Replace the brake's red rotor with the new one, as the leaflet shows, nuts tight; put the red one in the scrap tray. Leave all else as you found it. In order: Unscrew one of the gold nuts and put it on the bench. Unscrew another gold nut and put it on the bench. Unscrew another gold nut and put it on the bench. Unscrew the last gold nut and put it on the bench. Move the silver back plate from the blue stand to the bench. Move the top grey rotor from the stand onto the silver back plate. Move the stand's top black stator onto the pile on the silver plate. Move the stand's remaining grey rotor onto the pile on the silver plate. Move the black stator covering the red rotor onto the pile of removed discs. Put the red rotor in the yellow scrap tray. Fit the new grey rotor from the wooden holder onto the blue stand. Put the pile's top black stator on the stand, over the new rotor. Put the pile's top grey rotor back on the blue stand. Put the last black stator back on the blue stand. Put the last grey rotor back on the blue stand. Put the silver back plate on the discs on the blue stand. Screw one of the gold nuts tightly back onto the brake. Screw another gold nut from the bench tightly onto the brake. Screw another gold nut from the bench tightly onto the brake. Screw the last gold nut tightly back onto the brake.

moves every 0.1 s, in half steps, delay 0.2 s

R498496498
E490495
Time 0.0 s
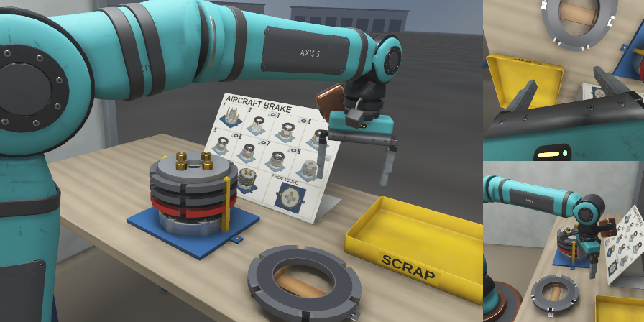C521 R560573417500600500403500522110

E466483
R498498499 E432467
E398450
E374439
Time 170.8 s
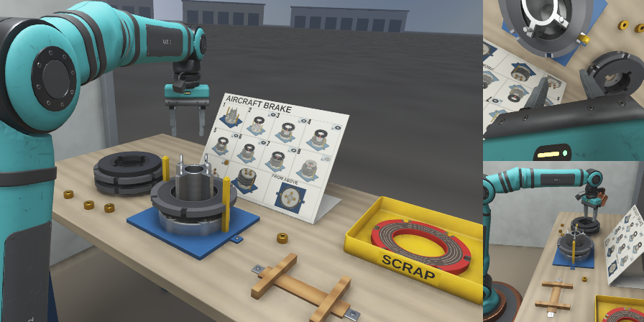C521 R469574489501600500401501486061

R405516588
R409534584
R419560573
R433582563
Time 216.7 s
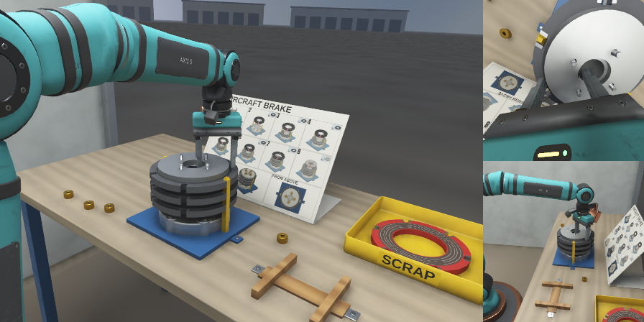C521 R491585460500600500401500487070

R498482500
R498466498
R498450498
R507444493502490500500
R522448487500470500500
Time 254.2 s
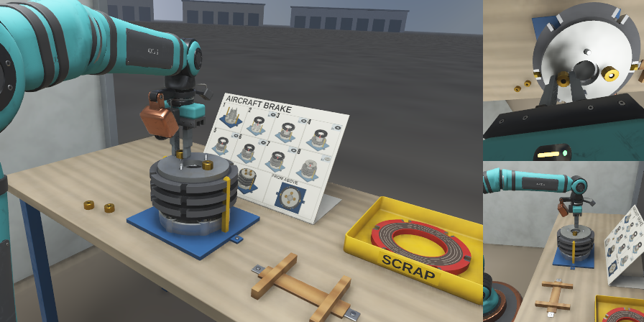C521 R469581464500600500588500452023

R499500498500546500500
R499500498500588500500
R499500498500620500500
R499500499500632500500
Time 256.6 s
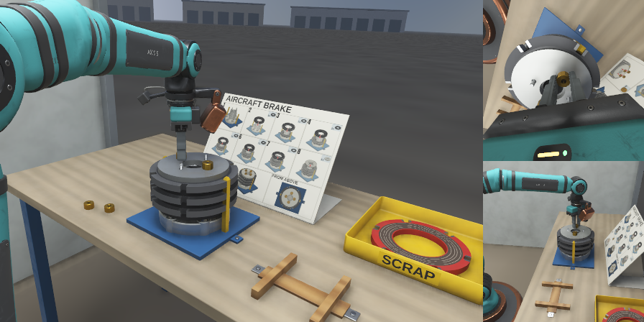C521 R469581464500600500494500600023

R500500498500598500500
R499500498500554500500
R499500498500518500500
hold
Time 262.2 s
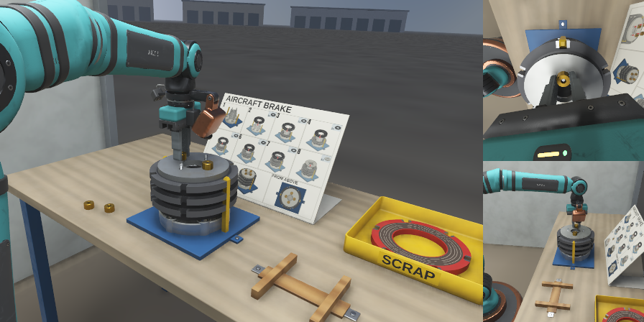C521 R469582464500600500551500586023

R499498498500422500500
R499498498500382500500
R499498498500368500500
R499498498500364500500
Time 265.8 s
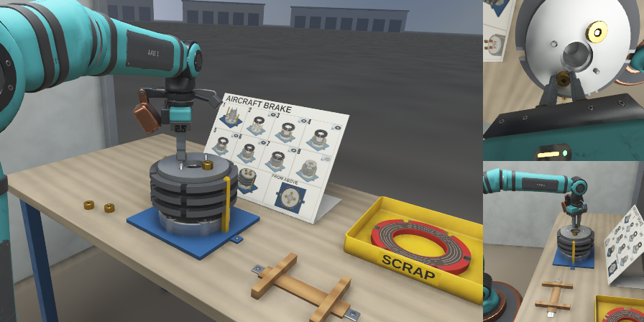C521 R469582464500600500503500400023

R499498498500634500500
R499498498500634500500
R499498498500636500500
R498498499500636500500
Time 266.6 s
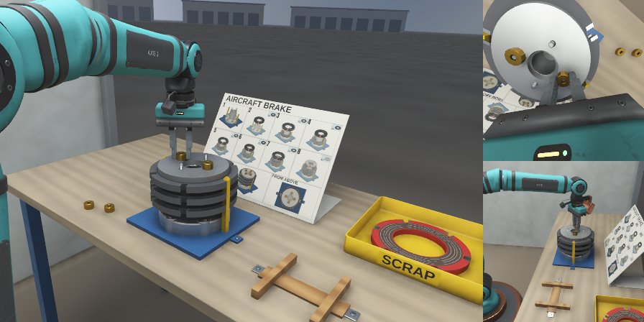C521 R469582464500600500400500503023

R499498498500636500500
R499498498500636500500
R499498499500636500500
R498498499500636500500
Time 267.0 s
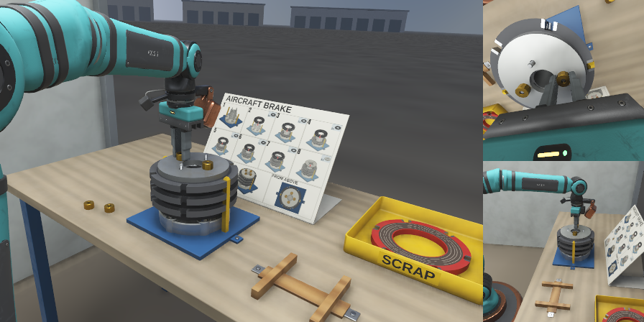C521 R469582464500600500434500575023

R498498499500636500500
R498498498500634500500
R498498498500634500500
R498498498500606500500
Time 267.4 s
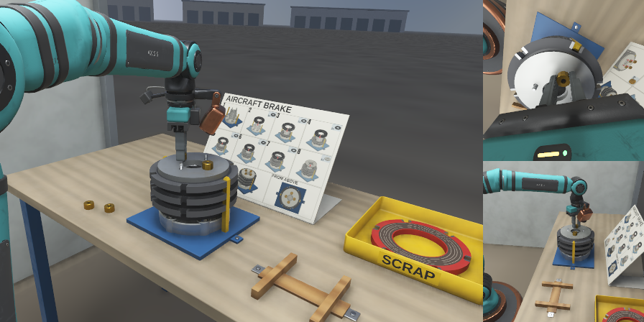C521 R469582464500600500510500600023

R497498499500564500510
R499498498500496500508
R499498498500434500500
R500498497500388500500
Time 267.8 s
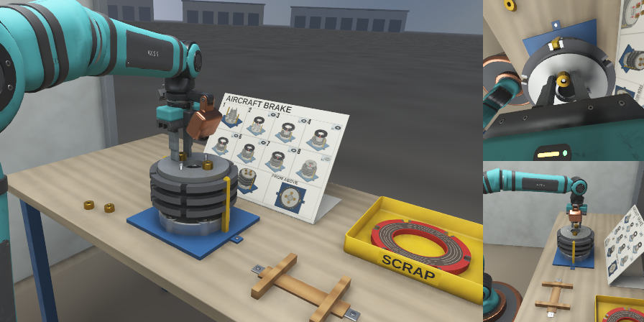C521 R469582464500600500562500578033

R499498498500368500500
R499498498500364500500
R500498498500364500500
R500498498500364500500
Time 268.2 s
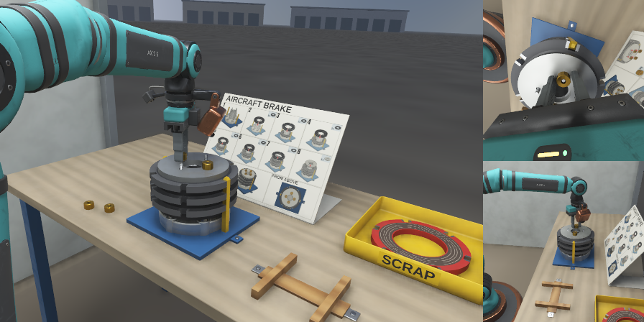C521 R469582464500600500514500599031

R501498498500364500500
R499498497500364500500
R498498499500366500500
R499496498500366500500
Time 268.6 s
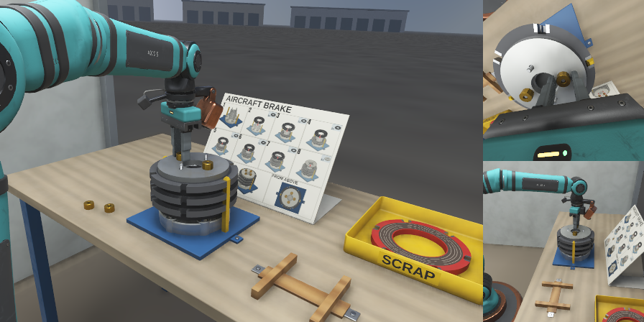C521 R469582464500600500430501571031

R499496498501364502500
R499498498501364502500
R500498498500364500500
R500498498500364500500
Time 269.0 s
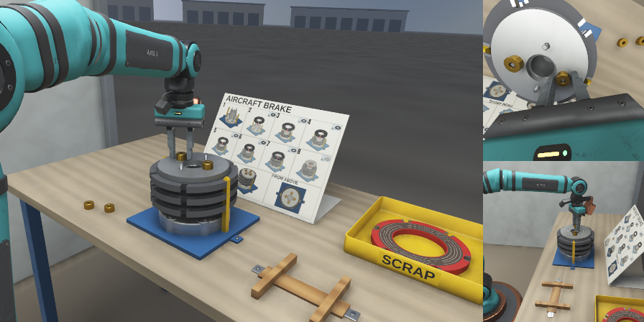C521 R469582464500600500400500498031

R501498498500364500500
R501498498500364500500
R499498499500366500500
R499498498500366500500
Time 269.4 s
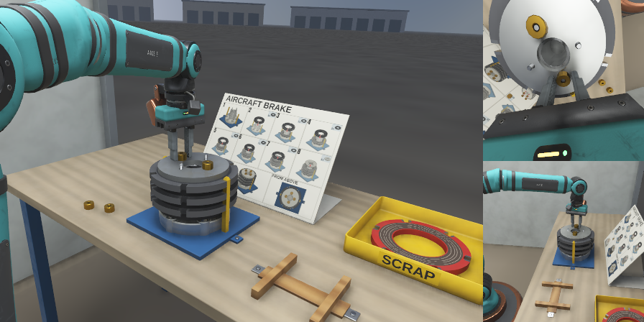C521 R469582464500600500433500426031

R499498498500364500500
R500498498500364500500
R500496498500364500500
R498496498498364500500
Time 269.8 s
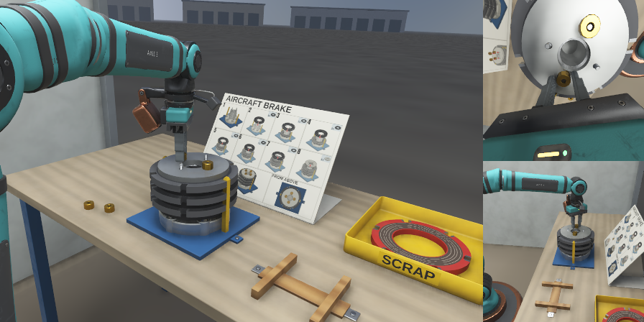C521 R469582464500600501508501400031

R499498497498390499500
R498498499500432500500
R500498500500498500469
R500498500500560500500
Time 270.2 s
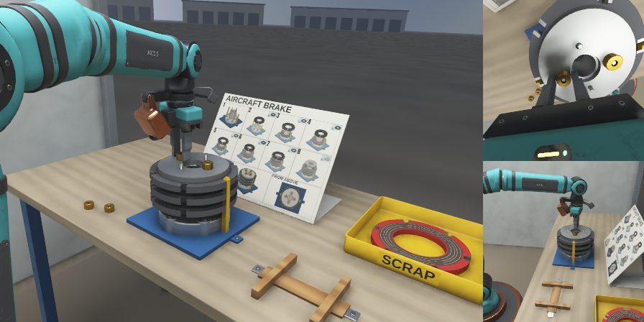C521 R469582464500600500574500432031

R499498498500608500500
R499498499500630500500
R498498499500636500500
R498498499500634500500
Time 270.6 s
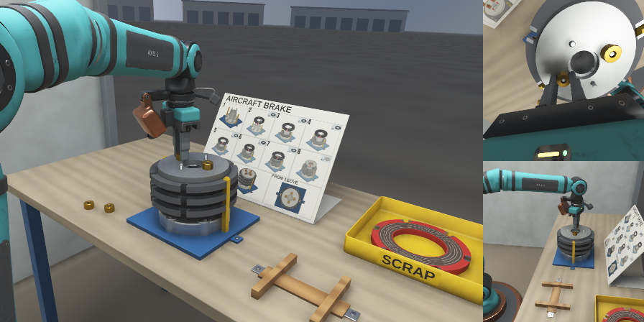C521 R469582464500600500547500412023

R498498498500634500500
R500498498500634500500
R500498498500634500500
R499498498500634500500
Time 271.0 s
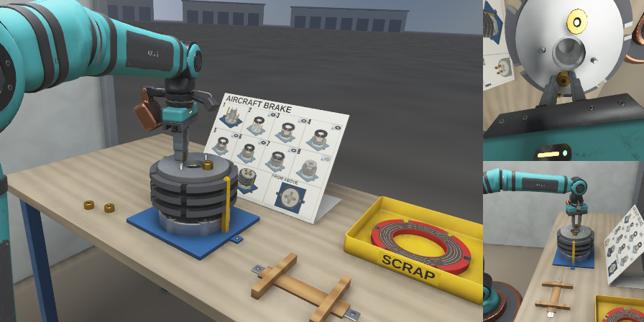C521 R469582464500600500468500405023

R499498498500634500500
R499498499500634500500
R498498499500634500500
R498498499500634500500
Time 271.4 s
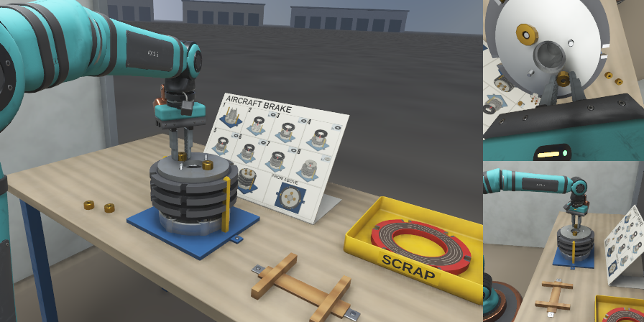C521 R469582464500600500409500458023

R498498498500634500500
R498498498500634500500
R499498498500636500500
R499498498500636500500
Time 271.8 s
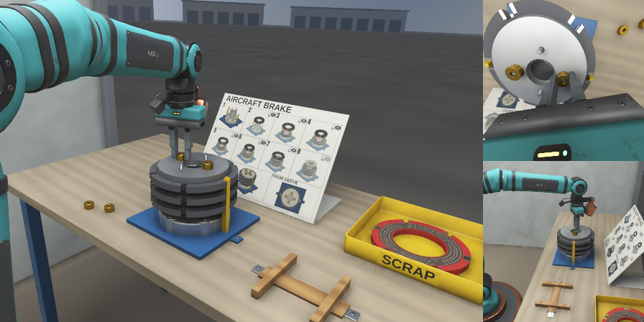C521 R469582464500600500407500536023

R499498498500634500500
R498498499500634500500
R498498499500634500500
R498498499500634500500
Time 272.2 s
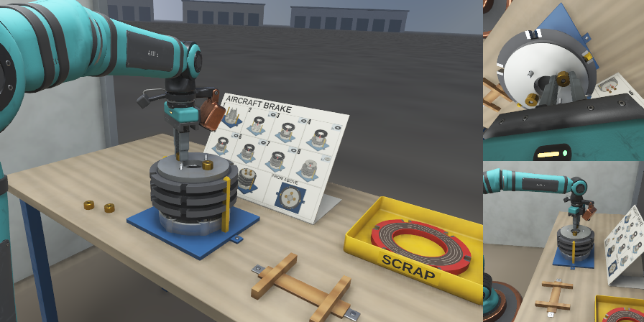C521 R469582464500600500462500592023

R498498498500634500500
R498498498500634500500
R497498499500626500500
R499498498500606500500
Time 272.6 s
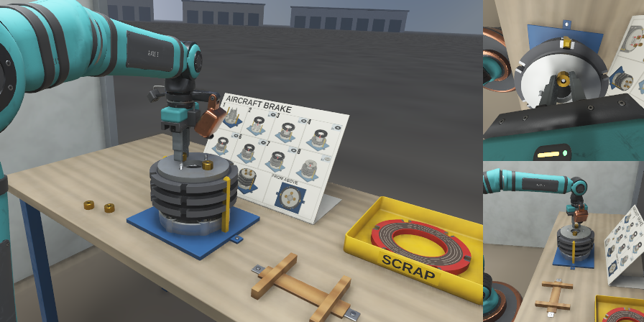C521 R469582464500600500540500591023

R499498498500580500500
R498498499500548500500
hold
hold
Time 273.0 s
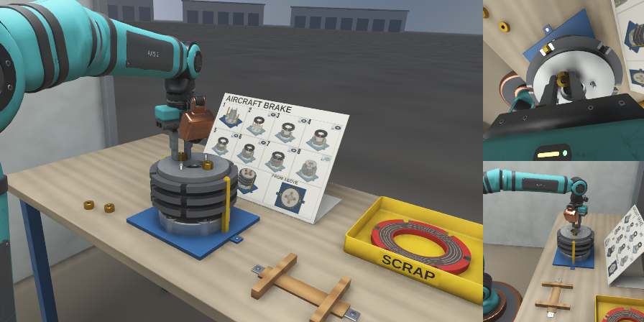C521 R469582464500600500584500554023

hold
R499498497500504500510
hold
hold
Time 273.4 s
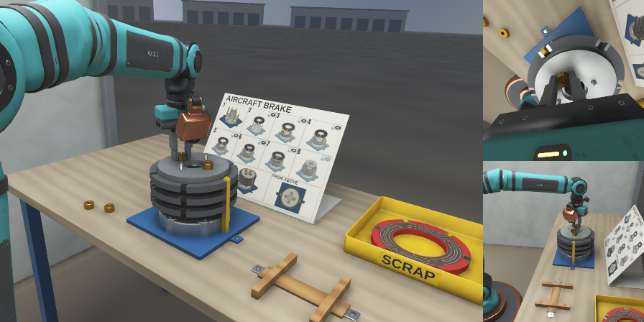C521 R469582465500600500587500550024

hold
hold
R498488499
R498478499
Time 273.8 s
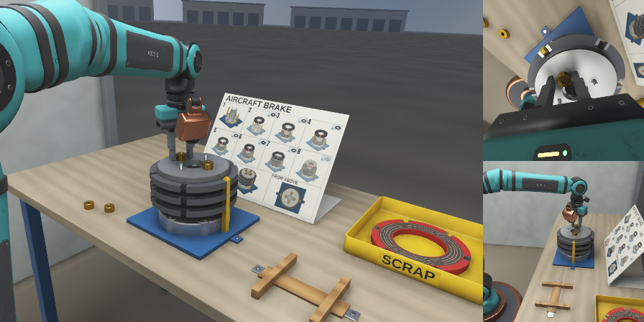C521 R469582464500600500587500549034

R494462499500492500500
R487454499500480500500
R456456500500458500500
R420472505500436500503
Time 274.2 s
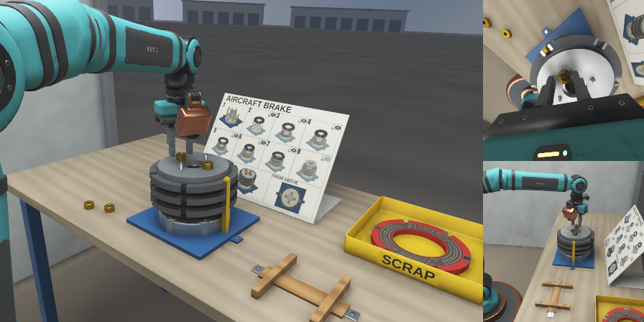C521 R469578464500600500586500550034

R386490506500414500500
R370506509500400500500
R369526509500390500500
R372544508501384502500
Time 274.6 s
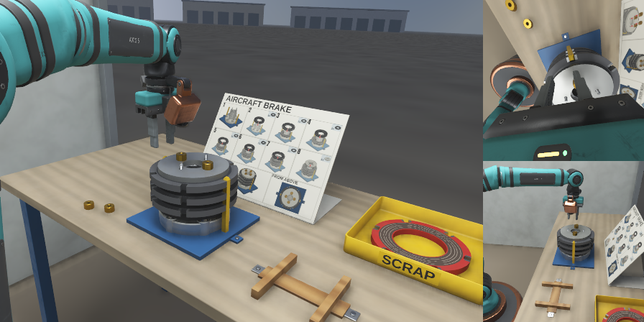C521 R455574466500600500560500580037

R383566506501376502500
R397584505500372502500
R418604505500372502500
R437618504500376502500
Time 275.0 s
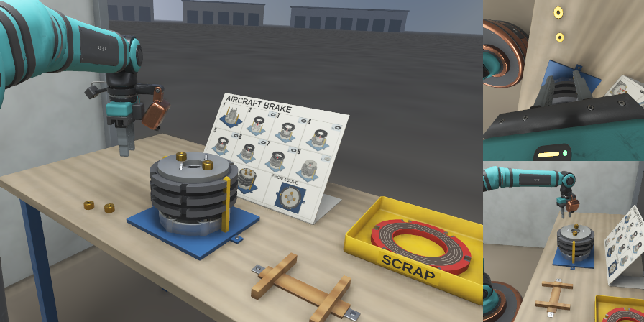C521 R433582467501600500494500600037

R457624501499386502500
R472624500500396500500
R486604498502418501500
R493576498501442502500
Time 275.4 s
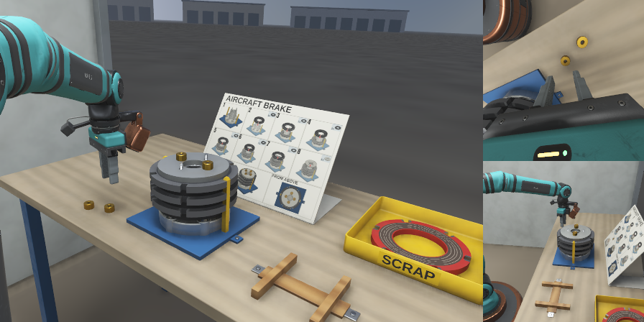C521 R422603468500600499429501570037

R499542498501468502500
hold
hold
hold
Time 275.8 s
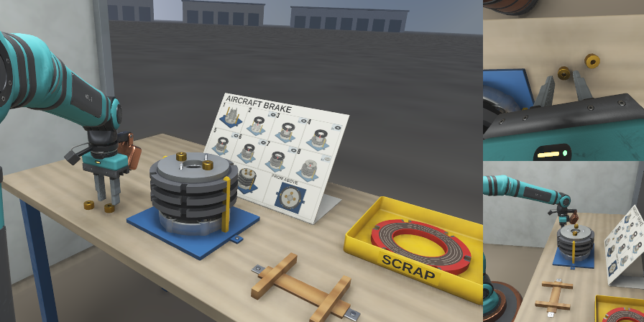C521 R421616468500600499409500542037

hold
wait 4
R501508497
R501518497
R499528498
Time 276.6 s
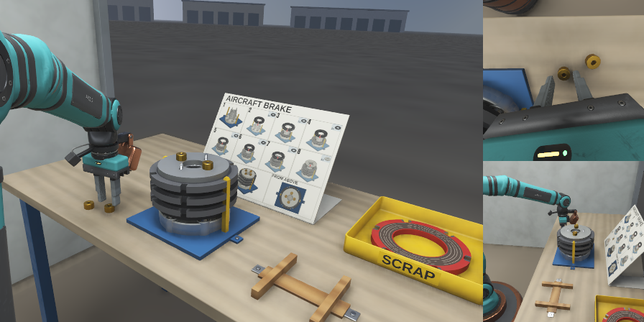C521 R421616468500600500409500542037

R499528498
R499518498
R499506498502500499463
hold
